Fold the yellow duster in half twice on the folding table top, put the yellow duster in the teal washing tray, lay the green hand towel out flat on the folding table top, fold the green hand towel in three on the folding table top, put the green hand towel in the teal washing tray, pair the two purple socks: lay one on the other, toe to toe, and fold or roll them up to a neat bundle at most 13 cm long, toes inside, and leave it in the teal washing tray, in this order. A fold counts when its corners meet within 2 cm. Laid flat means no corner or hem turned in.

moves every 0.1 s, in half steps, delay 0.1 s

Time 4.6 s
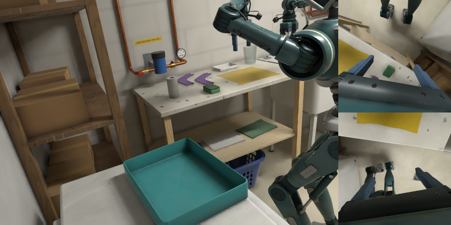C521 R658574618501600500573500568110e732513616 L586561584500600500427500431110e554518516

hold
E490499
E467496
E442494
E430492
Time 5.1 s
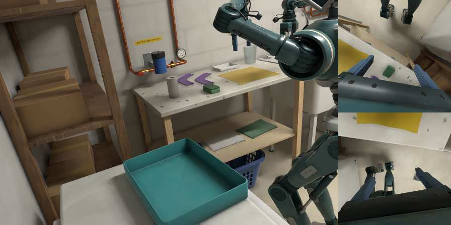C521 R658574618501600500573500568110e732513616 L586561584500600500427500431110e554518516

E440493
hold
hold
hold
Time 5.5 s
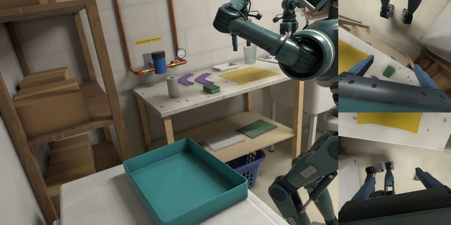C521 R658574618501600500573500568110e732513616 L586561584500600500427500431110e554518516

hold
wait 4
L504502501500498497500
L510508504501494493500
L519512507501490487500
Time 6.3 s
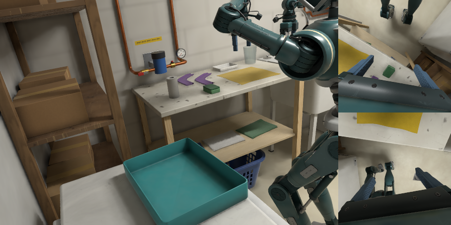C521 R658574618501600500573500568110e732513616 L586561584501600500428501431110e554518517

L527516509501488479500e494510500
L536520512501482473500e493512502
L544520514499476469500e490520502
L551520516499472463500e489524503
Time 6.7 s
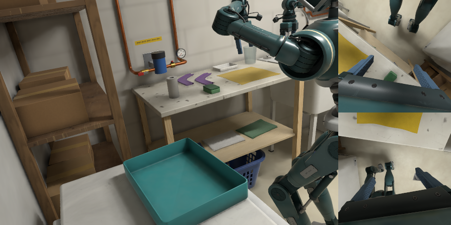C521 R658574618501600500573500568110e732513616 L592564586516599502436511424110e552521517

L556518520496466458500e486528503
L560514524492460451500e484532502
L563508527487454447500e486534503
L563496532486452442500e486534500
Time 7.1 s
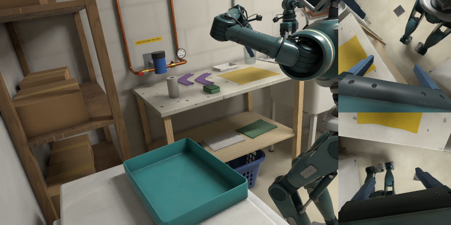C521 R658574618501600500573500568110e732513615 L605568590546589506464524410110e550527518

L560478538487454441500e487528499
L555458547493458444500e491520497
L550438552500460445500e494512497
L541424555503460445500e496506496
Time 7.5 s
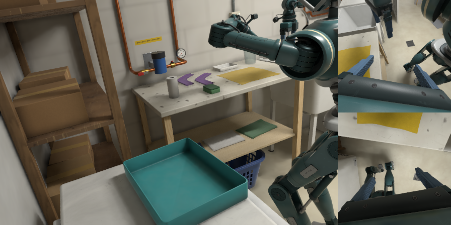C521 R658575618501600499573500568110e732513616 L619562600577559523513520403110e547533518

L527416556503458445500e496502493
L512414561500456445500e496504493
L493416562496452444500e496506496
L476426563491450442500e496506496
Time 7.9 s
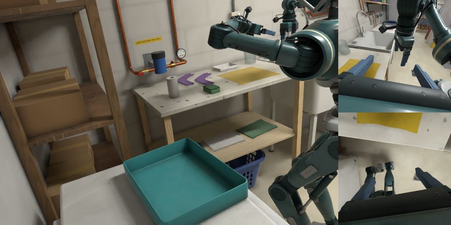C521 R658574618501600500573500568110e732513615 L624544613583525550550506414110e547534517

L461436562488448442500e497504497
L447452560484446444500e496504493
L431468556480444445500
L419486548476444447500
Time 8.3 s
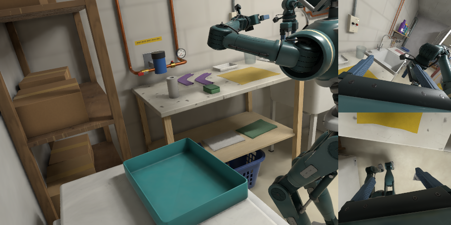C521 R658574618501600500573500568110e732513616 L616532625565502576573474437110e546534516

L412506538473444447500e496506496
L407528528467444450500e496508496
L408548515463444454500e497506497
L414562501462444459500e497504497
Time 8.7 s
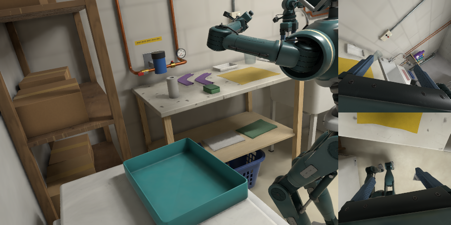C521 R658575618501600500573500568110e732513615 L594535635523505597571430487110e545535515

L420574485459446462500e499502499
L427584470458448466500e498500496
L438588455457450470500e498500496
L442588442455450472500e497500494
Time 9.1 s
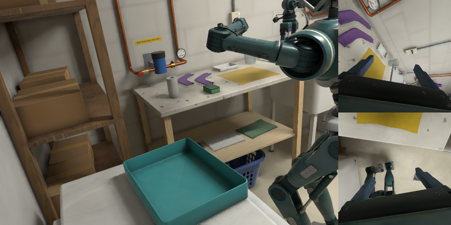C521 R658575618501600500573500568110e732513616 L579550631492530595548417530110e545536514

L439588428452450469500e496504493
L430582417452446463500e491508483
L430572411455446457500
L439560410458448457500
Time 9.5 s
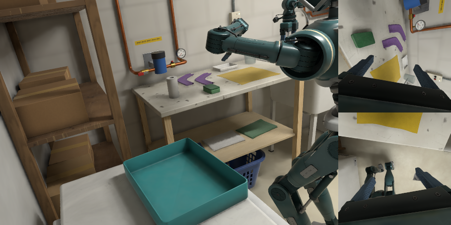C521 R658575618501600499573500568110e732513615 L563571613470569566501431573110e542538510

L454550412461452460500
L469540416464458466500
L479530420467464468500
L489522427469470471500
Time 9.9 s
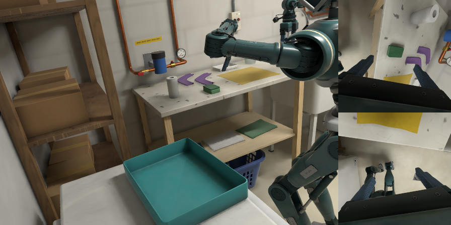C521 R658574618501600500573500568110e732513615 L555581593477592532458461582110e540540505

L495516435472474474500
L498510443475478477500
L501506452480482481500
L503502462483488484500
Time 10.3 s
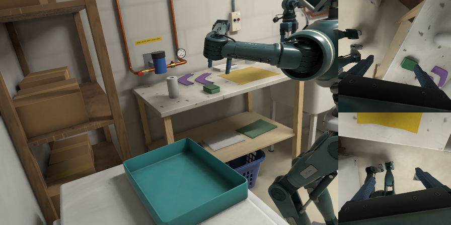C521 R658574618501600500573500568110e732513615 L554584579491599510437487577110e539541502

L503500470487490488500
L501500479491492492500
L500500489496496496500
L501500496
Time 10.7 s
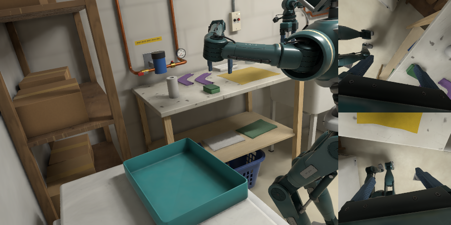C521 R658574618501600500573500568110e732513615 L554584573500600501432499573110e539542500

hold
hold
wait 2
R499500499497504503500
R494500497496510507500
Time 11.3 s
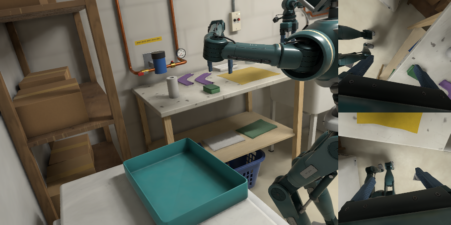C521 R658574618501600500573500568110e732513615 L554584573500600500431500573110e539542500

R490500493492516512500e514506497
R486500492488524516500e518510495
R480496489484532523500e527518495
R473492488477538528500e531524496
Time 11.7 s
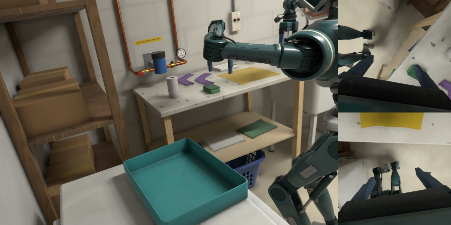C521 R655574616489599493582513555110e737516615 L554584573500600500432499573110e539542500

R467486485470544532500e534530496
R458478483463550536500e538538495 L500500500499500499500
R450466483453556541500e538546498 L500500500
R444450486440558546500e540556499
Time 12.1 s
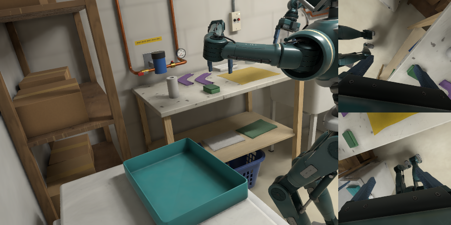C521 R647570612459588478588545516110e744524614 L555584573500600500432500573110e539541500

R443432487431556547500e534562502
R442414495419554548500e530570506
R446400504409552549500e523576508
R455390518398546550500e513584512
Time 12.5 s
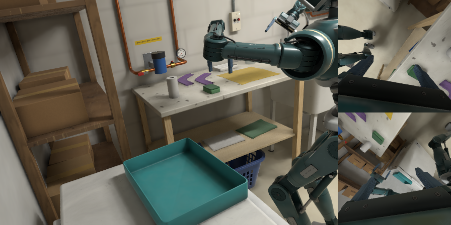C521 R635557610424555465565562457110e750534614 L555584573500600500432500573110e539541500

R463384534388538548500e501586520
R472388550380530543500e488588522
R478404564372522539500e477590528 Le500502500
R478428573368514532500e461586532
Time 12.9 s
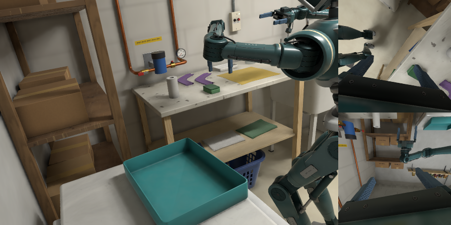C521 R626529619404489475525504403110e749557619 L554584573500600500432500573110e539542501

R468452574363504525500e449580537
R457486569365498515500
R441518557369492505500
R426544537378490495500
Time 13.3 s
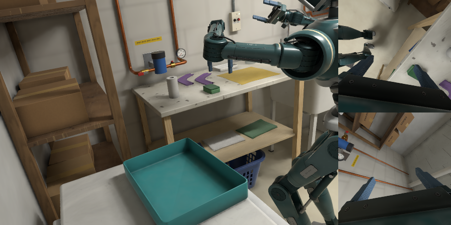C521 R618522634407464506527421445110e736571628 L554584573500600500432500573110e539542501

R414568518391490482500e413532536
R411586498403490469500
R415600480417492457500
R426606468433494448500e421486525
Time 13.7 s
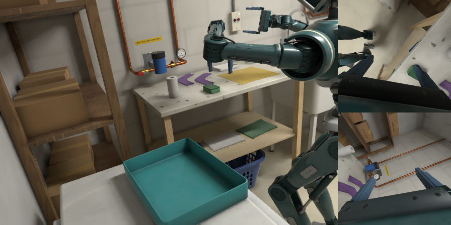C521 R601535637403487519516402515110e722576634 L554585573500600500432500573110e539542501

R441610458446496441500e427474522
R461610457457498435500e428466518
R480606460467498433500e435462513
R500596465475498433500e439458509
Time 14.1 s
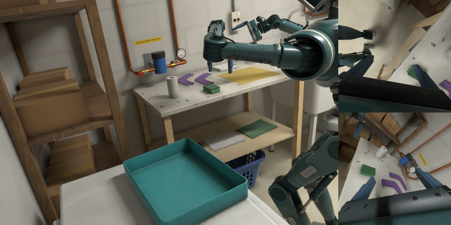C521 R587562628411544510469424557110e701569639 L554584573500600500432500573110e539542501

R516584471481500433500e442454506
R529570481485502434500e448450503
R538554489490504438500e458450501
R545540496493504444500e465452497 Le499500499
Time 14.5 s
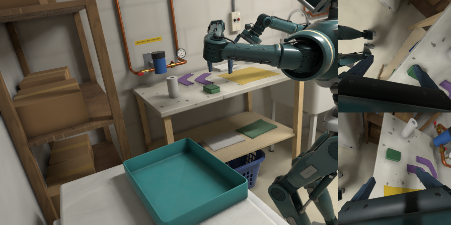C521 R592580622444583502439456566110e690559640 L554585573500600500432500573110e539542501

R548528501494506448500e473456497
R545516504496506455500e474460495
R541508506496506460500e476464494
R537500507499506466500e481468493
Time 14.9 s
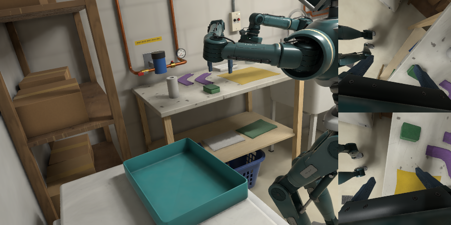C521 R601585623475597501431482570110e686551639 L554584573500600500432500573110e538542501

R531496505499504472500e489474495
R524494504498504479500e493480496
R516496504500502486500
R509498503
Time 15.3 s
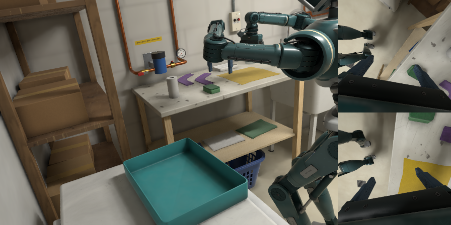C521 R608585624497600500431498573110e683545638 L554584573500600500432500573110e539542501

R504500501500500497500
hold
hold
B501500499
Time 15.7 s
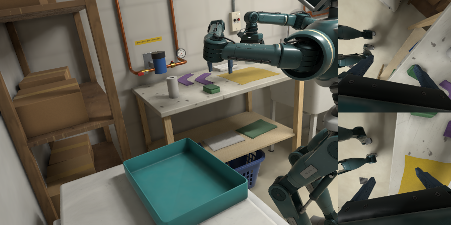C521 R609584624500600500431500573110e682545638 L555584573500600500432500573110e539542501

B506496493
B516489481
B527481467
B536475456
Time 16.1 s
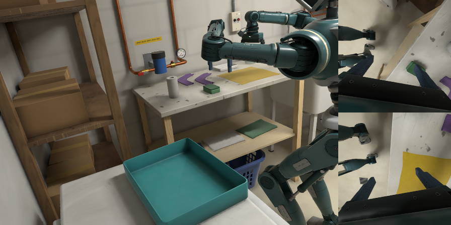C521 R613584631500600501434500575110e685545641 L556584582500600500434500576110e538542507

B542470448
B546467443
B548465441
B546467444
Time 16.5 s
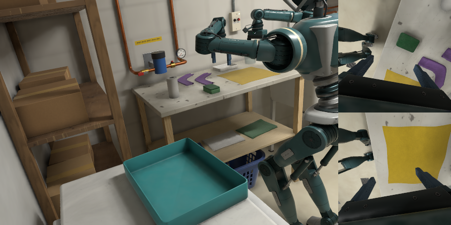C521 R633585666500600500450500586110e707545663 L568584629500600500450500587110e537542562

L500500500 B541470449
B534475457
R499498497 B526482468
B515490481
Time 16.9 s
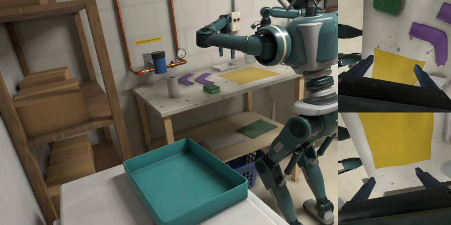C521 R651585687500600500461500592110e722545673 L582585658500600499461501592110e541542592

hold
hold
hold
hold
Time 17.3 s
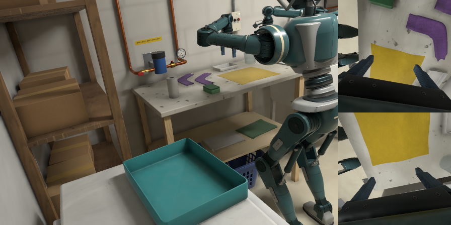C521 R654584689500600500463500593110e726545675 L584584662500600500463500593110e543542600

hold
hold
hold
hold
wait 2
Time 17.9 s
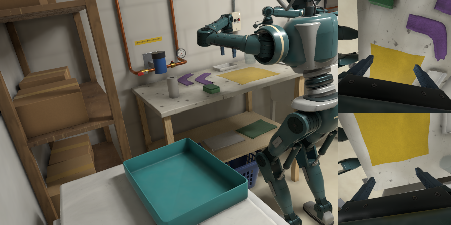C521 R654585690500600500463500593110e726545675 L584584662500600500463500593110e543542600

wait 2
R497506507500500500497 L499506508500500500497
R491514516500500500487 L495512517500500500487
R484524530 L491524533
R478534545498500499485 L489534549500500500485
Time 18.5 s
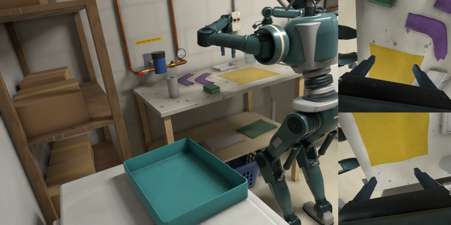C521 R652587692500600500463500593097e724546676 L583586665500600500463500593097e544544603

R471544557 L487544564
R465550566500500500481 L484550573498500499481
R464554568500500500500 L483552575
R466554568500500500481 L482554577500500500481
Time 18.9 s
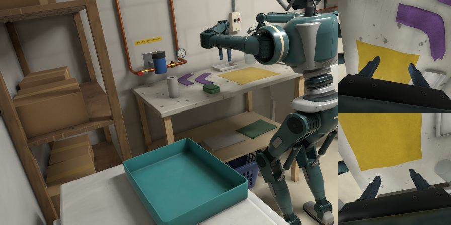C521 R647595703500600499463501593075e716550677 L581595677501600498463502593075e549548610

R463552569 L484554578e555518550
R464552568500500500485 L483552575501500503485
R470548559 L484544567
R474540550502500501495 L488538556500500500495
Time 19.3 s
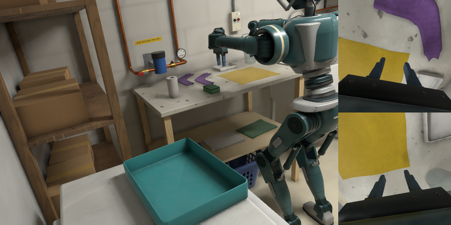C521 R638608720501600497463503593046e695557676 L577608696501600497463503593046e566554624

R481528536 L492524540
R489516522 L495514524
L497506512
R497500503
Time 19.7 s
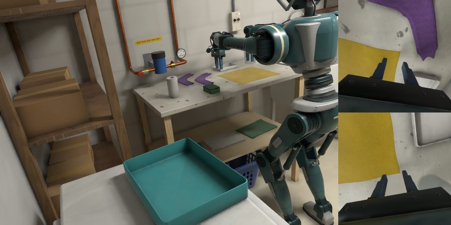C521 R634613727501600498463502593042e685558673 L575613703501600497463503593042e576557630

R499500502
hold
hold
hold
R500508500 L500508500
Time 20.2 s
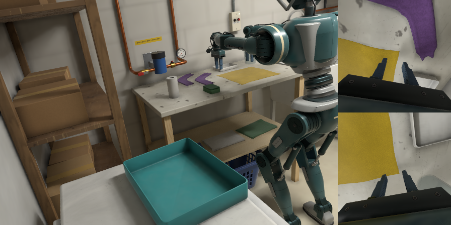C521 R634613727501600498463502593042e685558673 L575613704501600498463503593042e576557630

R497516501498502499500 L500518500
R497530501 L501530503
R496538500 L503536503
R497540501 L503538503500502500500
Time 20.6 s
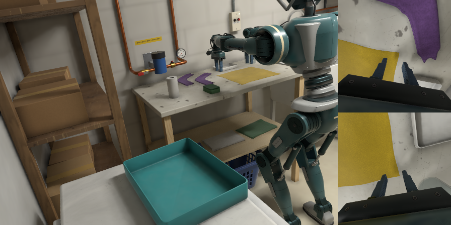C521 R634618727501600497463503593042e683560672 L575618704501600498463503593042e577559630

R497536501 L501536503
R497530501 L500530500
R500524500 L500524500
R500518500 L500518500
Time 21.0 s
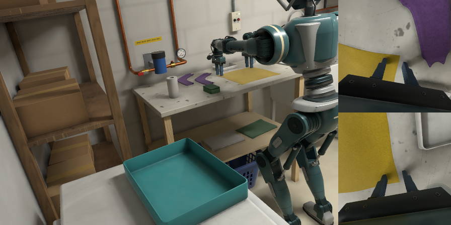C521 R633625727501600498464502593042e679564670 L576625704501600498464503593042e580563631

R500522500 L499522502
hold
hold
R501516496498500499490 L501516496500500500490
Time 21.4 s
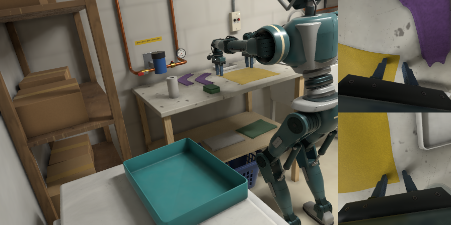C521 R633625727501600498463502593041e678564669 L576625704501600498464502593042e581563631

R503510493498500499480 L503510493502500501480
R504510491502500501500e550500520 L504510491504500501500
R503510493507500503490e557496525 L504510491506500502478
R506510491509500504490e560498522 L504510491509500504500
